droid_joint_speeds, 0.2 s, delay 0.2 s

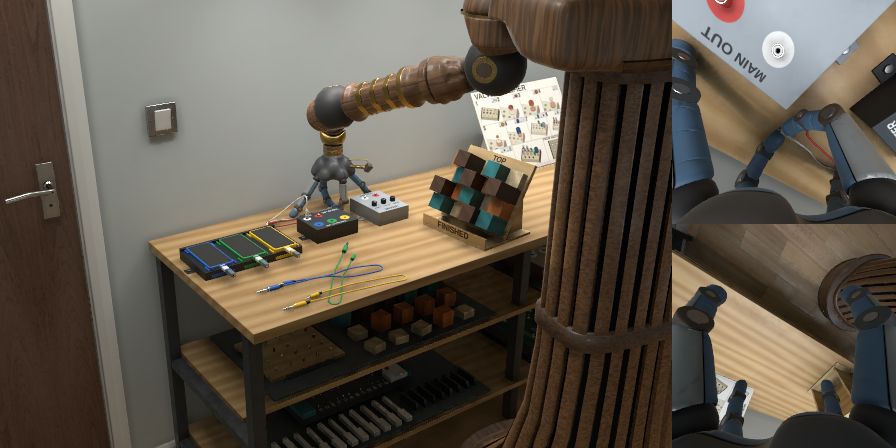R joints 100 83 -89 134 86 -96 -57, 411 -497 283, 0 0 -100, 0 100 0, 195, tips 0 -110 179, 109 0 179, 0 109 179, -109 0 179. L joints 35 71 -100 58 78 -71 35, 814 311 1, 0 0 -100, -99 -14 0, 3, tips 0 10 163, 137 0 164, 0 -13 163, -140 0 162. Torso joints 405. Base. Camera -1331 1165 938, 85 -34 -39, -38 -93 -1

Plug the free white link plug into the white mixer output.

[0.01, 0.00, 0.00, 0.00, 0.00, 0.00, 0.00, 0.00, 0.000, 0.000, 0.000, 0.000, 0.000, 0.000, 0.000, 0.000, 0.000, 0.000, 0.000, 0.000, 0.03, 0.03, 0.01, 0.07, 0.00, -0.04, 0.03, 1.00, 0.000, 0.000, 0.000, 0.000, 0.000, 0.000, 0.000, 0.000, 0.000, 0.000, 0.000, 0.000, 0.000, 0.000, 0.000, 0.00]
